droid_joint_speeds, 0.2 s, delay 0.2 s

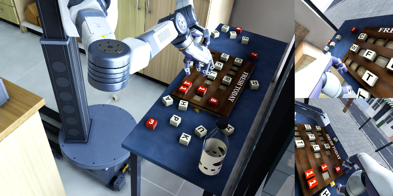R joints 114 74 -121 139 -127 63 -110, 437 -251 921, 0 0 -100, 100 8 0, 38, tips 15 20 124, 24 73 125, 6 73 125, -10 40 66, -21 39 59. L joints 75 12 -93 103 47 -114 123, 485 17 833, -5 5 -100, -78 -62 0, 37, tips 15 -21 125, 24 -73 125, 6 -73 126, -10 -40 66, -21 -39 60. Torso joints 636. Base. Camera 257 -1086 1588, 1 72 -69, 100 1 3

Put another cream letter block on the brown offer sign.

[0.02, -0.01, 0.01, 0.00, 0.04, 0.02, -0.01, 0.60, 0.000, 0.000, 0.000, 0.000, 0.000, 0.000, 0.000, 0.000, 0.000, 0.000, 0.000, 0.000, 0.000, 0.000, 0.000, 0.09, -0.33, -0.23, -0.56, 0.85, 0.09, 1.06, 0.61, 0.000, 0.000, 0.000, 0.000, 0.000, 0.000, 0.000, 0.000, 0.000, 0.000, 0.000, 0.000, 0.000, 0.000, 0.000, -0.009, 0.000, 0.000, 0.00]
